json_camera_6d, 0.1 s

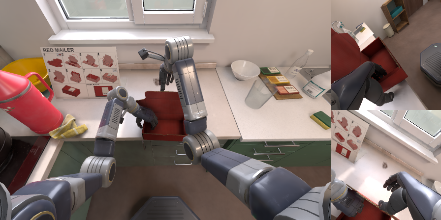R -15 -106 626, -17 71 68, -3 -70 72, 37, tips 15 22 124, 21 74 126, 4 74 125, -12 75 122, -27 77 109. L -99 91 754, -3 65 76, -100 -7 2, 43, tips 15 -17 124, 21 -75 126, 4 -76 125, -13 -77 121, -27 -79 109. Base. Head 0 52. Camera 1467, 0 -62 -79
{"right": {"position": [-0.015, -0.106, 0.626], "rotation": [-0.985, -0.098, -0.141, -0.033, -0.696, 0.718], "gripper": 0.037, "thumb": [0.015, 0.022, 0.124], "index": [0.021, 0.074, 0.126], "middle": [0.004, 0.074, 0.125], "ring": [-0.012, 0.075, 0.122], "little": [-0.027, 0.077, 0.109]}, "left": {"position": [-0.099, 0.091, 0.754], "rotation": [-0.065, 0.759, -0.647, -0.997, -0.069, 0.019], "gripper": 0.043, "thumb": [0.015, -0.017, 0.124], "index": [0.021, -0.075, 0.126], "middle": [0.004, -0.076, 0.125], "ring": [-0.013, -0.077, 0.121], "little": [-0.027, -0.079, 0.109]}, "base": [0.000, 0.000, 0.000], "head": [-0.001, 0.908]}

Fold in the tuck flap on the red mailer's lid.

{"right": {"position": [-0.017, -0.082, 0.616], "rotation": [-0.985, -0.097, -0.140, -0.035, -0.691, 0.722], "gripper": 0.038, "thumb": [0.015, 0.020, 0.125], "index": [0.022, 0.074, 0.125], "middle": [0.004, 0.073, 0.125], "ring": [-0.012, 0.075, 0.122], "little": [-0.027, 0.077, 0.109]}, "left": {"position": [-0.100, 0.099, 0.766], "rotation": [-0.055, 0.754, -0.655, -0.996, -0.084, -0.013], "gripper": 0.052, "thumb": [0.015, -0.017, 0.124], "index": [0.019, -0.082, 0.126], "middle": [0.003, -0.084, 0.128], "ring": [-0.012, -0.077, 0.121], "little": [-0.027, -0.079, 0.109]}, "base": [0.000, 0.000, 0.000], "head": [-0.001, 0.908]}
